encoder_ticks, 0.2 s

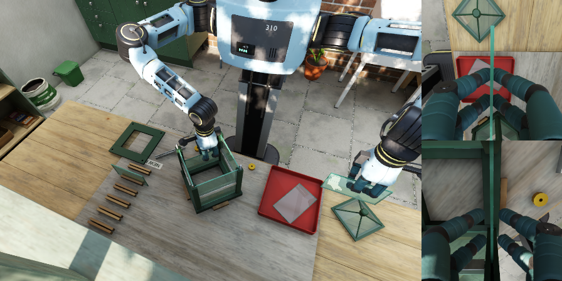R joints 96 29 -114 105 -90 69 31, 429 -82 104, 0 0 -100, -73 -68 0, 15, tips 19 -15 131, 19 16 131, -19 15 131, -19 -15 131. L joints 126 63 -125 94 -75 87 24, 486 362 260, 0 0 -100, 100 -4 0, 0, tips 18 6 131, 19 -6 131, -19 -6 130, -19 6 130. Torso joints 772. Camera 846 125 810, -54 -25 -80, -35 93 -5
3145,2381,752,3239,1026,2828,2401,15,19,-15,131,19,16,131,-19,15,131,-19,-15,131,3477,2765,629,3120,1195,3033,2317,0,18,6,131,19,-6,131,-19,-6,130,-19,6,130,772

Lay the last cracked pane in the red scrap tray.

3145,2381,752,3239,1026,2828,2401,8,19,-12,131,19,13,131,-19,11,131,-19,-9,131,3478,2766,629,3120,1195,3033,2318,0,18,-17,118,19,31,101,-19,27,106,-19,-28,104,772
